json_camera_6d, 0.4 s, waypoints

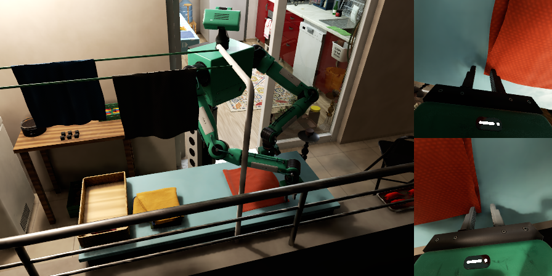R 432 312 1628, 9 80 60, 96 -22 15, 35. L 363 148 1861, 9 80 60, -97 22 -14, 34. Base. Camera 2013, 1 -82 -58
{"right": {"position": [0.432, 0.312, 1.628], "rotation": [-0.256, -0.560, 0.788, 0.963, -0.222, 0.155], "gripper": 0.035}, "left": {"position": [0.363, 0.148, 1.861], "rotation": [0.245, 0.564, -0.789, -0.965, 0.220, -0.142], "gripper": 0.034}, "base": [0.000, 0.000, 0.000]}

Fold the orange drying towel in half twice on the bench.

{"right": {"position": [0.435, 0.311, 1.629], "rotation": [-0.256, -0.560, 0.788, 0.963, -0.222, 0.155], "gripper": 0.035}, "left": {"position": [0.363, 0.148, 1.861], "rotation": [0.245, 0.566, -0.787, -0.965, 0.221, -0.141], "gripper": 0.034}, "base": [0.000, 0.000, 0.000]}
